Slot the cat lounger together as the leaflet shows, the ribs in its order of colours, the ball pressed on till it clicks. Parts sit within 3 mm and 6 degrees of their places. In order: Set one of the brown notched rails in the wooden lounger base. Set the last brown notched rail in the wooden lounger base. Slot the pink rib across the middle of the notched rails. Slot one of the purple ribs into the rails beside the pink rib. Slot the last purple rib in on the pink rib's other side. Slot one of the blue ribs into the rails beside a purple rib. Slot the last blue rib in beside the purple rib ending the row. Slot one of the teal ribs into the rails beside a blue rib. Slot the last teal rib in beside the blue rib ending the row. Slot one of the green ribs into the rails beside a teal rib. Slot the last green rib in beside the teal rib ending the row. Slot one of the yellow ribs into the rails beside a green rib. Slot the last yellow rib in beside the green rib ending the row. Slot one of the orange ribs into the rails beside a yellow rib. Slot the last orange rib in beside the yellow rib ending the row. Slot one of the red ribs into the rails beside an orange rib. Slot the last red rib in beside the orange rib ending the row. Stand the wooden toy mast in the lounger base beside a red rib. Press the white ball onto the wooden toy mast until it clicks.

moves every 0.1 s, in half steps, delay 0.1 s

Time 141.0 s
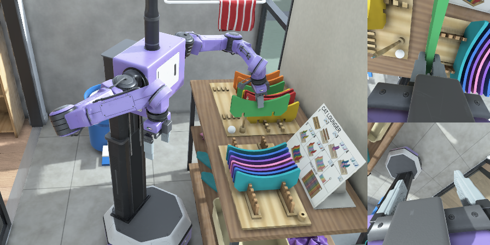C536 R484709499500600500454500411094e408689509 L598750629520598503512501401015e569704711

L486582397e520548409
L485582399e513544409
L485580401e506544411
L487568417e501536422
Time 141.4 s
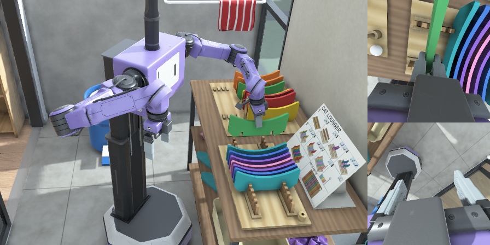C536 R485709499500600500454500411094e408689509 L595765610520598503512501401015e573713694

L491552435e496530439
L496530464
hold
L502502501
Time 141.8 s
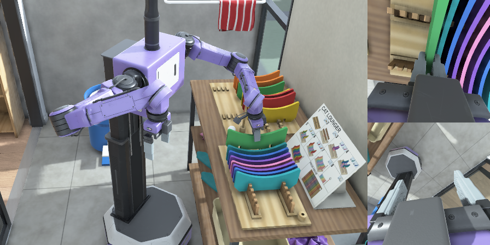C536 R485710499500600500454500411094e408689509 L593774599520598503512501401015e573718682

hold
hold
L500508500
L500518500
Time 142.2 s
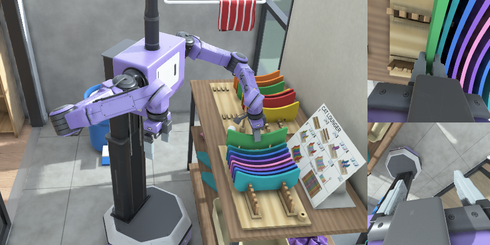C536 R485709500500600500454500411094e408689509 L594774600520598503512500401015e573719682

L499528502
L501532503
L501534504
L501532504
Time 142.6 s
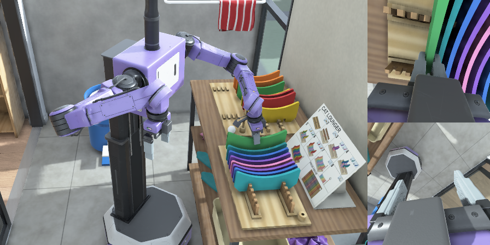C536 R484709500500600500454500411094e408689509 L594779600520598503512500401015e572720682

L499528502
L500520500e494514498
L501514496
L502508494
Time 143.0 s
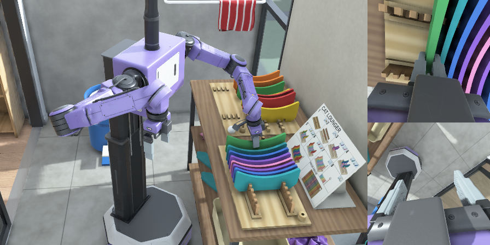C536 R484709499500600500454500411094e408689509 L593783600521598503512500401015e572722682

L501506496
L501506503
L500506506
L498506506
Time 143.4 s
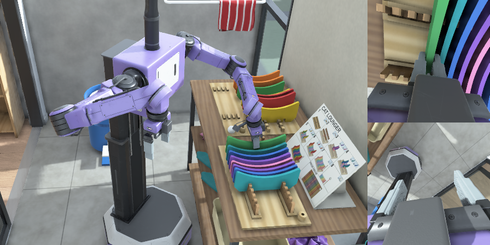C536 R485709499500600500454500411094e408689509 L594784600520598503512500401015e571723681

L499508504
L500512500
L500518500
L500522500
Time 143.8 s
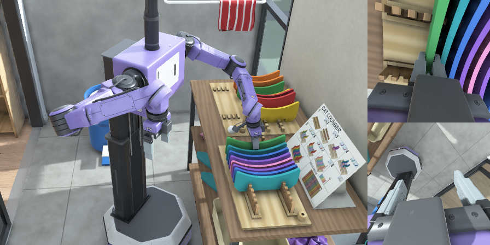C536 R484709499500600500454500411094e408689509 L594786600521598502512500401015e571723681

L500526500
L500524500
hold
L500504500
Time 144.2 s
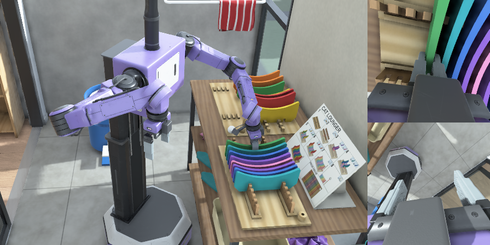C536 R484709499500600500454500411094e408689509 L594789600521598503512500401015e571725681

hold
hold
hold
hold
L502504501500500500510
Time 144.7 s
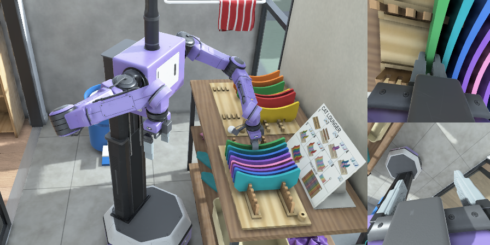C536 R484709500500600500454500411094e408689509 L594789600521598503512500401015e571724681

L502504501500500500505
hold
hold
L497484501e501500504
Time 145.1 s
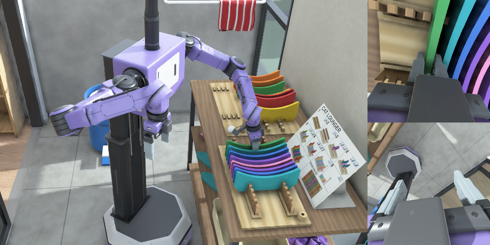C536 R485709499500600500454500411094e408689509 L594790600520598503512500401020e571725681

L499456502e504490506
L499424502e511472510
L501394503e516456508
L501388522e517450525
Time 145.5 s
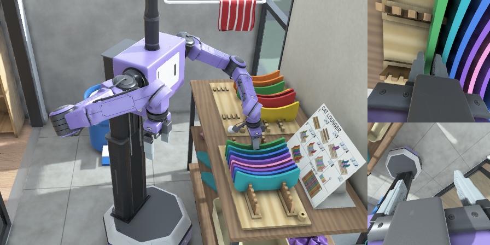C536 R485709499500600500454500411094e408689509 L594783600521598502512500401020e571723682

L502396554501500503500e511452553
L505416587501500504500e502456584
L507436611500500506500e491462603
L507450622500500506500e479466612
